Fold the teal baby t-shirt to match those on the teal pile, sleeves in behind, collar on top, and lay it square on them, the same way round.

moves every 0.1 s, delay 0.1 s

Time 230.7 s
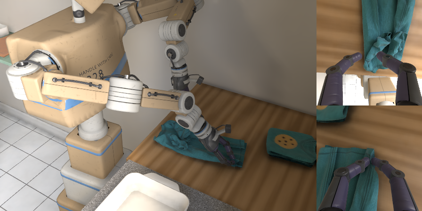C535 R562697447567573491473512404000t500494647i500510648e474616428 L524678494517598486461493408029t500523646i500478647e527589551

R501503508
R501503508501499499500
hold
hold
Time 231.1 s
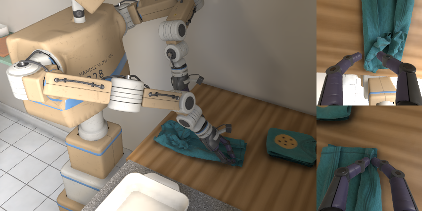C535 R563699450568573492474513404000t500494647i500510648e475618430 L524678494517598486461493408029t500523646i500478647e526589551

R498499500500500500500
hold
Rt500519490
R499498501t500514492i500477488
R500497503t500500497i500493495
R500497504501499500500t500486499i500508498
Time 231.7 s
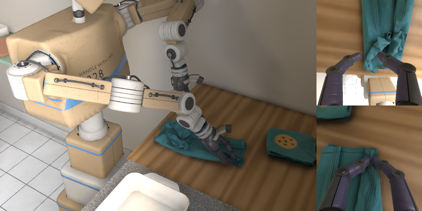C535 R563699450568573492474513404000t500494647i500510648e475618431 L524678494517598486461493408029t500523646i500478647e526589551

R500497505t500484499i500513499
R500497504501499499500t500484500i500515500
R500497504501499499500t500493500i500508501
R500497504
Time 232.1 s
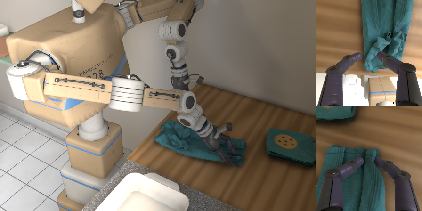C535 R564698452568573494475515404028t500477646i500521646e475618431 L524678494517598486461493408029t500523646i500478647e526589551

R500497505501499500500t500501500
R500495505502499499500
R500493507502498499500
R501491508502498499500
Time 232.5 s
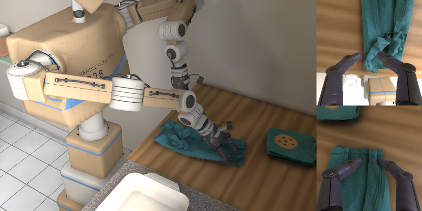C535 R565697454569573496477517404030t500477646i500523647e475618432 L524678494517598486461493408029t500523646i500478647e526589551

R501491509502498499500
R496487506502499500500
R490480503501499501500
R486476500500500502500
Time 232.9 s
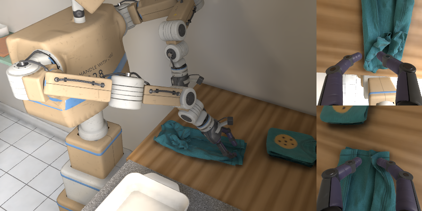C535 R565692458569572499479519404030t500477646i500523647e474614430 L524678494517598486461493408029t500523646i500478647e527589551

R485476499500501503500
R482480496501501504500
R477487492501501506500
R473490489502501507500
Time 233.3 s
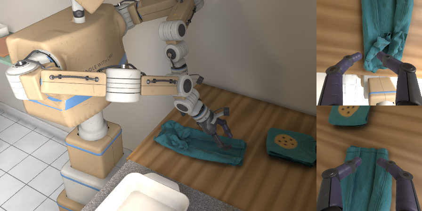C535 R558684457566575499477519404029t500477646i500523647e472605425 L524678494517598486461493408029t500523646i500478647e527589551

R473491488502501507500
R473491488502500507500
R473492489502500508500
R473491489501501508500
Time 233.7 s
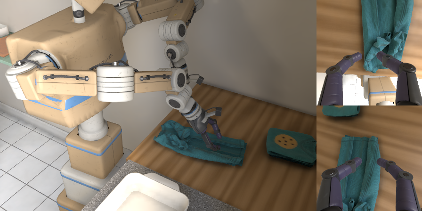C535 R545680451557582502475519405029t500477646i500523647e468600416 L524678494517598486461493408029t500523646i500478647e527589551

R473491489501501508500
R481493492
R491497497501500502500
R498499499
